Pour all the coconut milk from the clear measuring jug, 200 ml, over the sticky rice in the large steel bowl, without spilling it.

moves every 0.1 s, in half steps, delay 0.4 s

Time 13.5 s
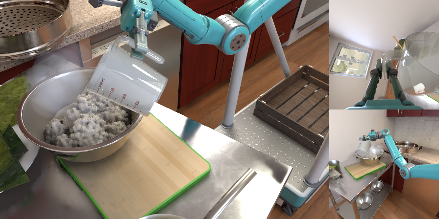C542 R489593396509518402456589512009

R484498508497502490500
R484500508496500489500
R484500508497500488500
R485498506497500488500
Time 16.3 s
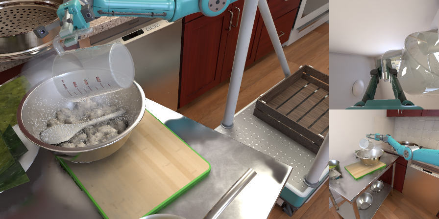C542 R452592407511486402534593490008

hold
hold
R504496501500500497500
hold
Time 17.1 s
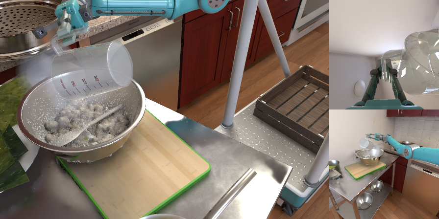C542 R451592407510485402536593490008

hold
R507494500500500503500
R514494498502500507500
R524492495503500512500
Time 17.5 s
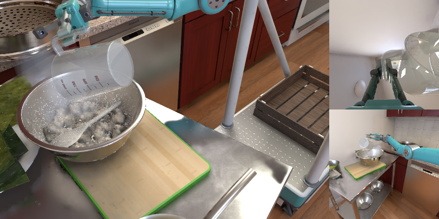C542 R451592407510485402536593490008

R530490493503498515500
R540490490506498522500
R548488489508500529500
R557488485507500533500
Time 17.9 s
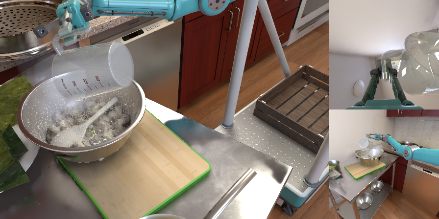C542 R452591407511486402534594491008

R561490483509498534500
R562492484511498536500
R561492486511498536500
R562496484508498536500
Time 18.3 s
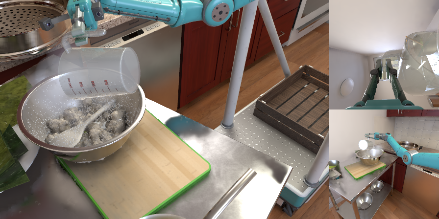C542 R460590405512493401518598495008

R563498483508496536500
R563502483509494534500
R565504484509490534500
R564506486508490536500
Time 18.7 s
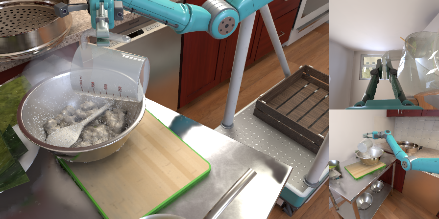C542 R472589401513504401491600503008

R564508488508488536500
R567510488506486535500
R567510491506486535500
R569514492505484534500
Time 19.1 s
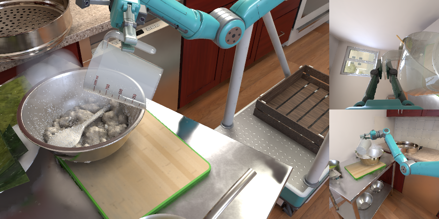C542 R486590397515514402464593508008

R568516494505482534500
R566520495503482532500
R568518497501480531500
R568522499500478533500
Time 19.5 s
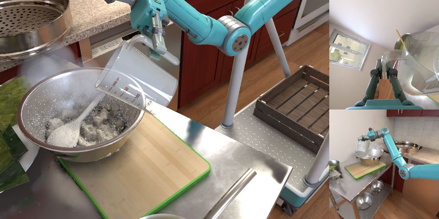C542 R500592395518524405440579509008

R567522501499478532500
R566526503497478530500
R565526504497476530500
R565528504497474528500
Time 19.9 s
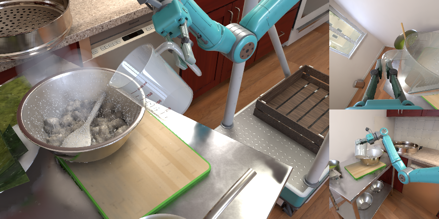C542 R514597393524531408422562501008

R562528507495474526500
R561534509492472527500
R561534509492472527500
R558536509492472524500
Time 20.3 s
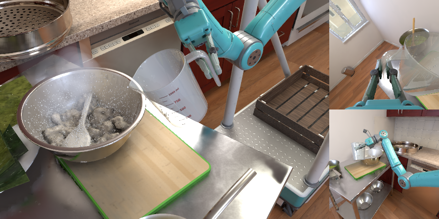C542 R529603394531536412410542486008

R556538510490470523500
R553542510490468520500
R553546510489468517500
R550552510490468513500
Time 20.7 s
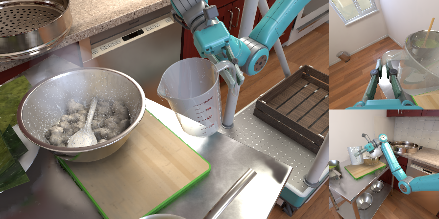C542 R542611395541539417409522466008

R547558511493466510500
R541570509496464505500
R535582507499468502500
R523582503499480502500
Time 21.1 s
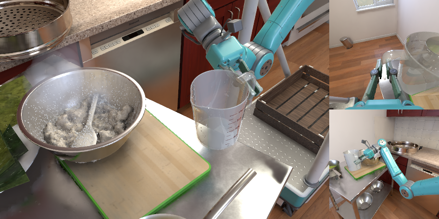C542 R554621397553539425417506444008

R513572503500490503500
R508558503
R504542501
R502528501
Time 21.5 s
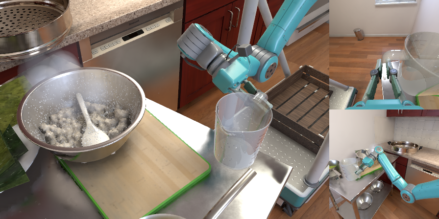C542 R563637398569539439434501425008

R502516501
R500506503
hold
R500500500
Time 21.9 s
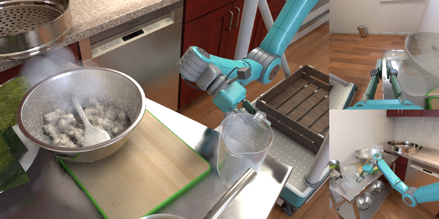C542 R565650398572540443437500422008

hold
hold
hold
R502498501503500500521
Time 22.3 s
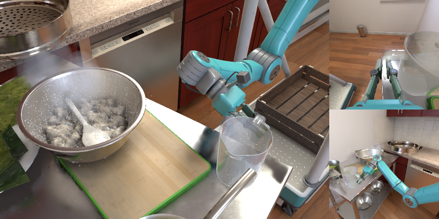C542 R565653399571540442437499422008

hold
hold
hold
hold
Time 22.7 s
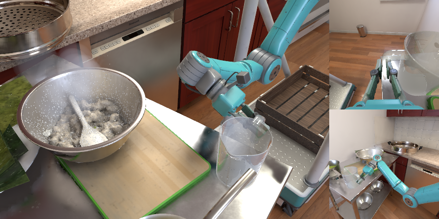C542 R564653398571540442437499422008

R502498501
hold
hold
R499496504
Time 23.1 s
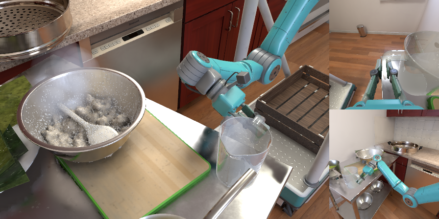C542 R564653398571540442437499422014

R494496508
R486498515
R475498523
R463496535500506500500
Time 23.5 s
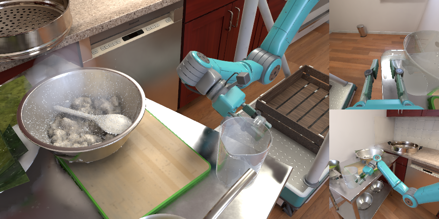C542 R564653398571540443437500422030

R455492546500516500500
R456490552500524500500
R463488552500530500500
R473486552500532500500
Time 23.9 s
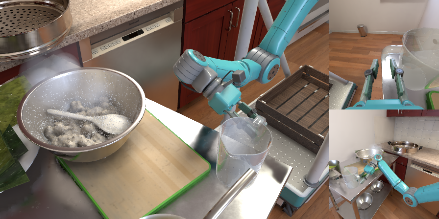C542 R561653401571540443437500422030

R481482551500532500500
R489480547500530500500
R497480540500526500500
R500484533498520499500
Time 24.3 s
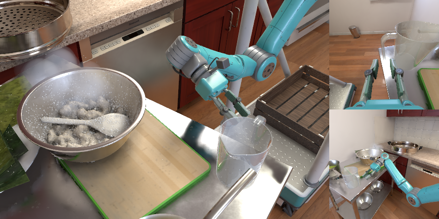C542 R552651411561540432425500434030

R501490521498512499500
R500492513500506500500
hold
hold
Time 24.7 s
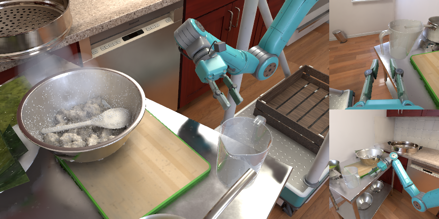C542 R548648421544541420412500452030

hold
hold
hold
R502498501
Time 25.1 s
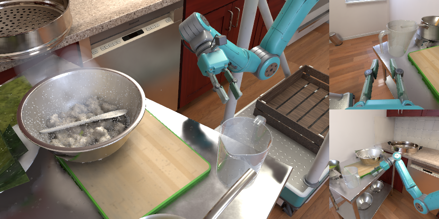C542 R548646425539540417409500458030

R500498503
hold
hold
hold
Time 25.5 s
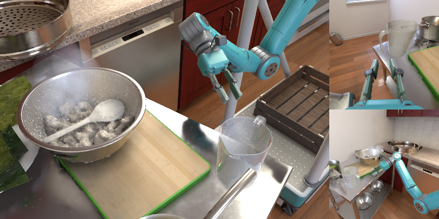C542 R548646425539540417409500458030

hold
hold
hold
hold
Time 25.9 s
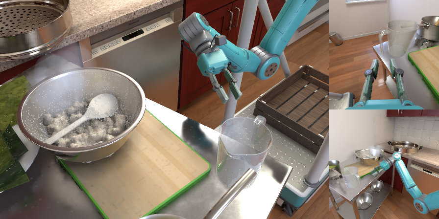C542 R548646425539540417409500458030

R502498501
hold
hold
hold
